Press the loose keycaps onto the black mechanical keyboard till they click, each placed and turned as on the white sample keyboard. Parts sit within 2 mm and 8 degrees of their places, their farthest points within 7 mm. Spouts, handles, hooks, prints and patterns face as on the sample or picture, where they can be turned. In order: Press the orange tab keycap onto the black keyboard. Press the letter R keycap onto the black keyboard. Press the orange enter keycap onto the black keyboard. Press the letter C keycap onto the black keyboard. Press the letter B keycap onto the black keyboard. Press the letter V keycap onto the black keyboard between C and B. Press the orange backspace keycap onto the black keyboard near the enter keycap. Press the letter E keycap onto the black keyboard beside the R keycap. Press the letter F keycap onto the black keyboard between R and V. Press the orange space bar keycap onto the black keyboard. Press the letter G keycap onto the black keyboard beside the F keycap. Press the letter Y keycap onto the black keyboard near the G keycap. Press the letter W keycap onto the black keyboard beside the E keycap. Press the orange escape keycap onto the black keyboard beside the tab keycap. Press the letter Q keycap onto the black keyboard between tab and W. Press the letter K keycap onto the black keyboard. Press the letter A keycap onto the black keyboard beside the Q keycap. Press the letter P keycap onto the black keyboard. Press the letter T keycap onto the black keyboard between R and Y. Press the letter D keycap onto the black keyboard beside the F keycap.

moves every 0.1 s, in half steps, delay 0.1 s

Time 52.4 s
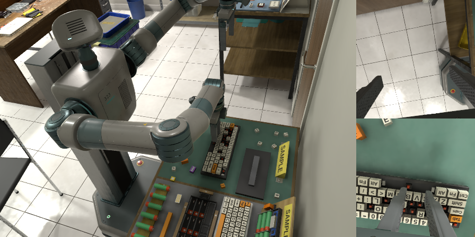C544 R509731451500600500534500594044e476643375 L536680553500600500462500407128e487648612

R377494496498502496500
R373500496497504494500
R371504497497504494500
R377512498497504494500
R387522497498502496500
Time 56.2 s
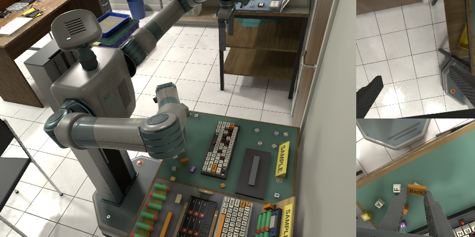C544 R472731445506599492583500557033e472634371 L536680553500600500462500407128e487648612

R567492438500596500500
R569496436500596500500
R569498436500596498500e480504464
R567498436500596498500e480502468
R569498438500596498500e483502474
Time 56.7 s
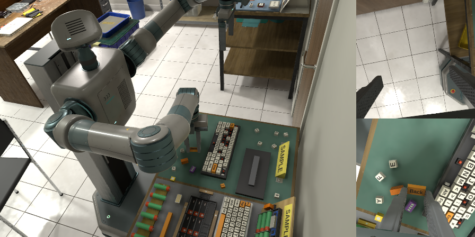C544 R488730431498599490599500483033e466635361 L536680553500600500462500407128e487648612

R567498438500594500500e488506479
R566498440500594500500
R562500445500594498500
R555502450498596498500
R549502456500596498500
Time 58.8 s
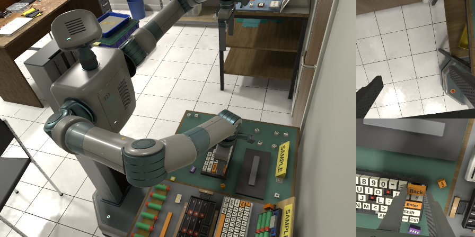C544 R512734411490599504466500406033e461637353 L536680553500600500462500407128e487648612

R498502500500502500508
hold
hold
hold
R502496498497500494500
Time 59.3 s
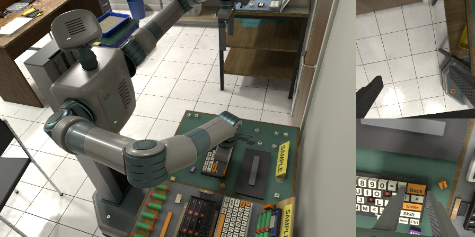C544 R512736411490599504465500406041e462638353 L536680553500600500462500407128e487648612

R509492495494500483500
R511488493494498479500
R509486493494500483500
R504490496497500492467
R500496498
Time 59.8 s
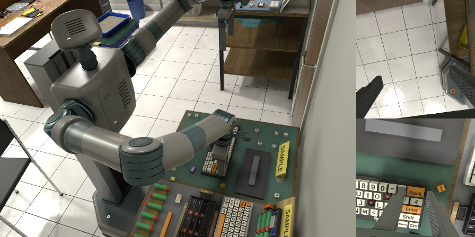C544 R514735410499600501466500406041e460634352 L536680553500600500462500407128e487648612

R498502500
R498504500
hold
R498502498
R498506498
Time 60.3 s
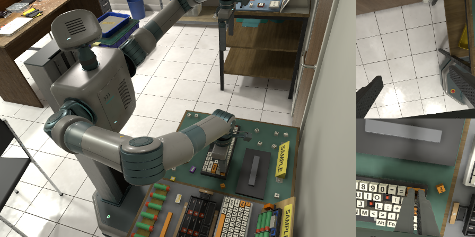C544 R514735410500600500466500406006e460634353 L536680553500600500462500407128e487648612

R498512498
R498520500
R498530500
R498536500
hold
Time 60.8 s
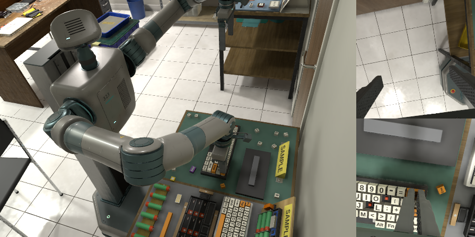C544 R514736410500600500465500406006e461635353 L535680553500600500462500407128e487648612

hold
hold
hold
hold
R496510498
R494486501
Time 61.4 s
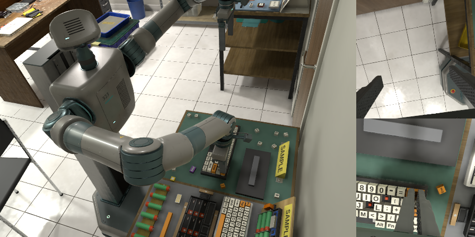C544 R514736410500600500465500406006e461636353 L535680553500600500462500407128e487648612

R481470512e493472505
R465456526500498498520
R439458549500494496500
R419472568502486496500
R406486579502478496500
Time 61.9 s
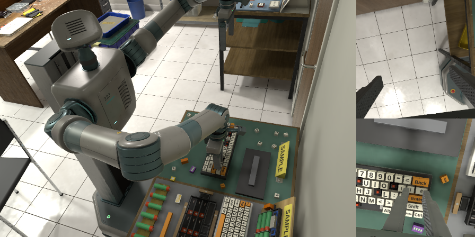C544 R508731415501600500467500406026e459630353 L536680553500600500462500407128e487648612

R399496584502472496500
R397498586499468494500e514470537
R395500588499466494500e522472548
R399508584499466494500e528480555
R406520579499466494500e535496558
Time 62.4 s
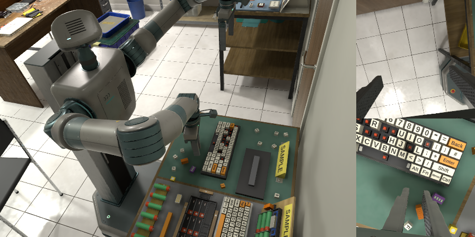C544 R488730433505600500488501401026e461624360 L536680553500600500462500407128e487648612

R424538561499466494500e538514554
R445550545501466494500e537528544
R467550526501472494500
R483542512500478496500
R493526505500486498500
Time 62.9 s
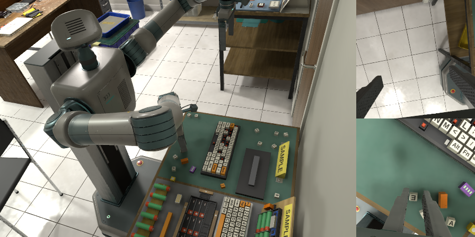C544 R475738444510599501511500401026e468625370 L536680553500600500462500407128e487648612

hold
hold
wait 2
R498506498
R498512498
R498512498
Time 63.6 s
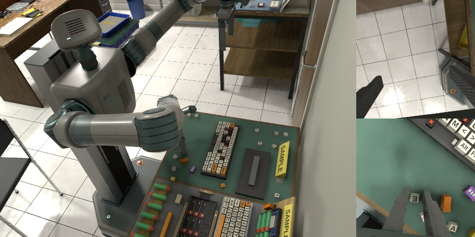C544 R475740444510599502515500401026e470628371 L536680553500600500462500407128e487648612

R498508500500500500486
R498502500
hold
hold
R498500500500500500497
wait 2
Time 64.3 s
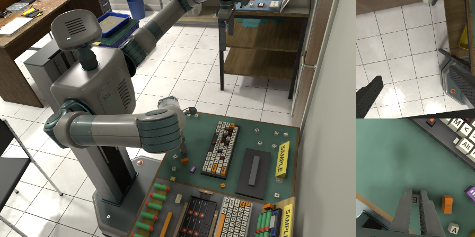C544 R475742444510599501515500401015e470630371 L536680553500600500462500407128e487648612

hold
R498498498
R498490498
R498480498502496498500
R500466500502480498500
R506456503500460500500
R519452506500436500500e479466488
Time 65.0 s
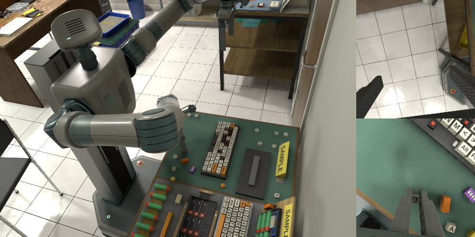C544 R475739444511599502521500402015e469628370 L536680553500600500462500407128e487648612

R536450512500418500500
R556458516500406500500
R572468518500400500500
R585480521500398500500
R591488522500398500500
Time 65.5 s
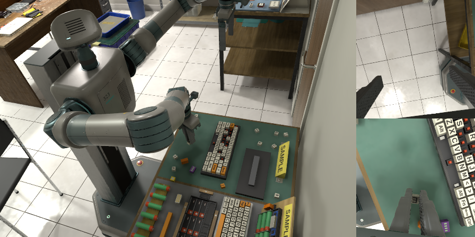C544 R486730447507599507573500432015e466624368 L536680553500600500462500407128e487648612

R593494524502398500500
R595496523502400498500e531554523
R593498522502400498500
R589500522500400498500
R581500519500398498500
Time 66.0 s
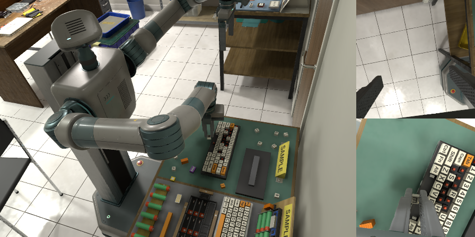C544 R506729452500599511600501497015e471634370 L536680553500600500462500407128e487648612

R572502518500398498500
R564504513502398498500
R553506510502398498500
R543512507500400498500e523538546
R533514504500402498500
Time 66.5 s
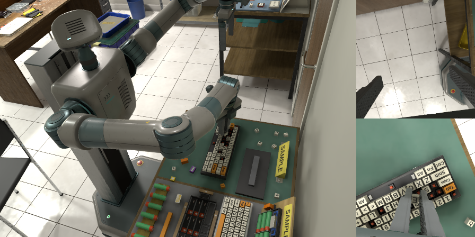C544 R520730455492599509576500564015e478646379 L536680553500600500462500407128e487648612

R518516502500416498500
R508514499500434498500
R500510500500458498500
hold
hold
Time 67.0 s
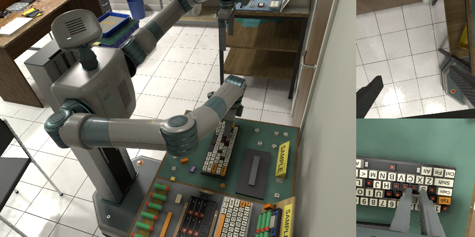C544 R524734456490599504537500593015e481651385 L536680553500600500462500407128e487648612

R498498498
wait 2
R498506498
R498512500
hold
R498504500500500500508
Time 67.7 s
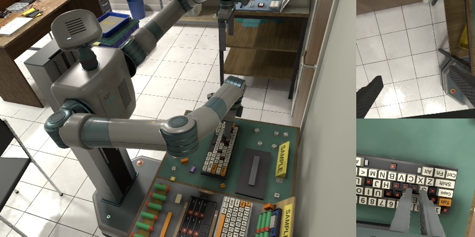C544 R524735456490599503534500594015e481652385 L536680553500600500462500407128e487648612

hold
hold
hold
R498498498500500498500
R506494495497500488500
R511488495494500481500
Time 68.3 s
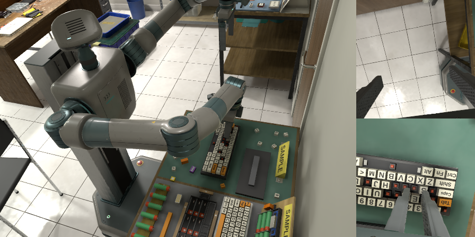C544 R524736456491600503534500594023e481652385 L536680553500600500462500407128e487648612

R511486495494500481500
R506488495497500488486
hold
R498500498
R498504498
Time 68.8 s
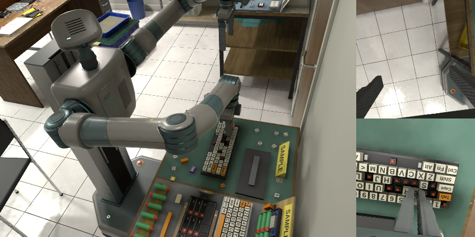C544 R526734455500600500534500594007e480649385 L536680553500600500462500407128e487648612

R498506498
R498512498
R498516500
R498526500
R498532500
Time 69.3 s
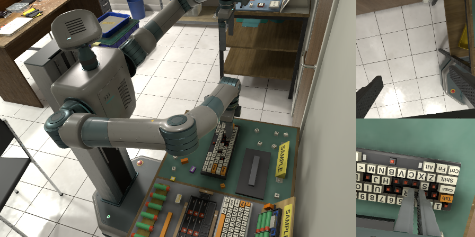C544 R526736455500600500534500594007e481650385 L536680553500600500462500407128e487648612

R498534498
hold
hold
hold
hold
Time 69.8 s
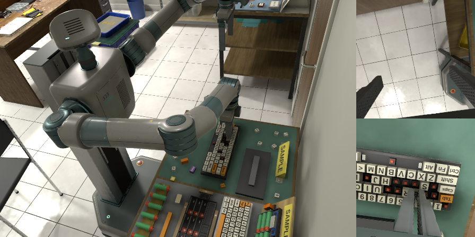C544 R526736455500600500534499594007e481651385 L535680553500600500462500407128e487648612

hold
R498508498
R496486498
R483470496
R467458490500504500519e488464481
R439458481500520500500
R418470473498540500500
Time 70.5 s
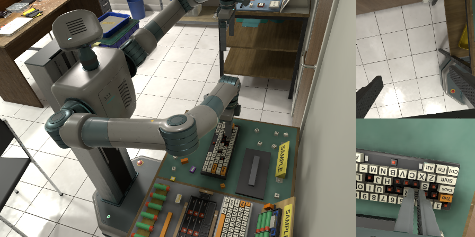C544 R525734455500600500534500594007e480648383 L536680553499600500462500407128e487648612

R397484465498564502500
R385492461496582502500
R374498458496594504500e468460451
R368498457494598505500e467456453
R366500457494600503500e465454458
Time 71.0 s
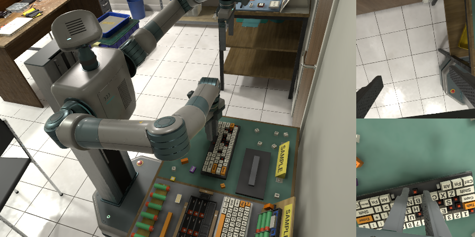C544 R504730448499600499571501570026e474639373 L536680553500600500462500407128e487648612

R366500457494600503500e465458460
R370502456494602503500e466460466
R376506458494602503500
R389518462492600501500
R408530468492600501500
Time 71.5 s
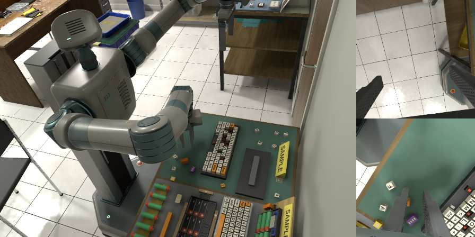C544 R480730440497600497599504513026e466629364 L536680553500600500462500407128e487648612

R431540478490600501500
R454546485490598501500e513514511
R475542493492584499500e516514516
R487532495494566499500
R494518499496540498500
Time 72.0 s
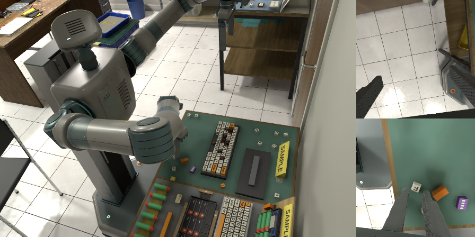C544 R464737434493600494583502444026e466630364 L536680553500600500462500407128e487648612

R496508498
hold
hold
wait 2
R498506500
R498512500
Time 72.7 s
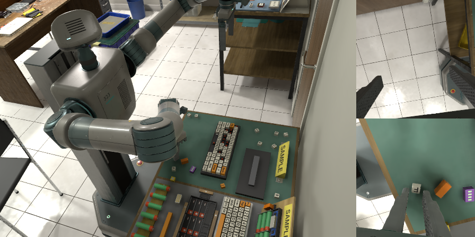C544 R464740434492599493568500427026e467631365 L536680553500600500462500407128e487648612

R498512498
R498508498500500500485
hold
hold
hold
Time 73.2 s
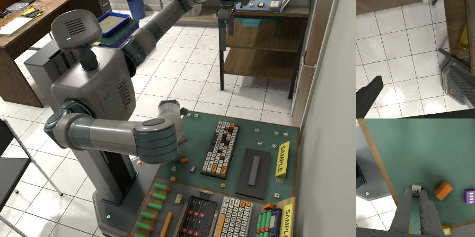C544 R464742434492599493568500427015e468632366 L536680553500600500462500407128e487648612

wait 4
R496498498
R496486498
R500470500500498500500
R510452503500482500500
R527442507500460500500
R556442514500436500500e496470515
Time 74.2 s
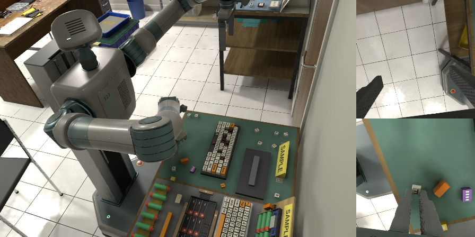C544 R465737434492599493572500430014e467630365 L536680553500600500462500407128e487648612

R583452521500418500500e507484523
R606468528500406500500e519506530
R620482533500402498500e528522537
R629492534502400498500e530532537
R633498535502400498500e533536541
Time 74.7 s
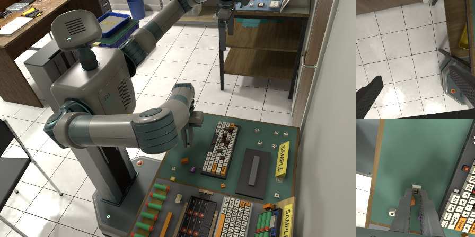C544 R481730439497599490597501477014e468628370 L536680553500600500462500407128e487648612

R631500534500400498500
R625500534500400498500
R612502532500398496500
R600504527502398496500
R583508523502398498500
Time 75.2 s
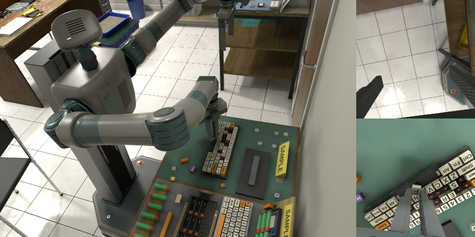C544 R508730446504599491589501546014e475635378 L536680553500600500462500407128e487648612

R565512519502402498500e513534513
R542518513500416498500
R523520507500434498500
R508514503500460498500
hold
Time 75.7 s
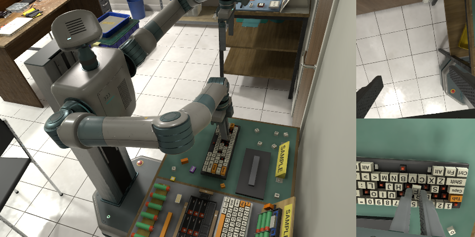C544 R521733450509599496539500592014e478642380 L536680553500600500462500407128e487648612

hold
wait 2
R496506500500498500500
R498514500
hold
R498506498500500500510
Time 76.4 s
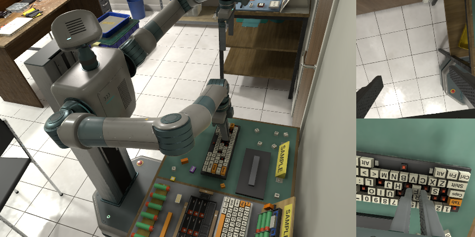C544 R522734450510599497534500594014e478644380 L536680553500600500462500407128e487648612

R498500498500500500508
hold
hold
R496496500
R490492503505500509500
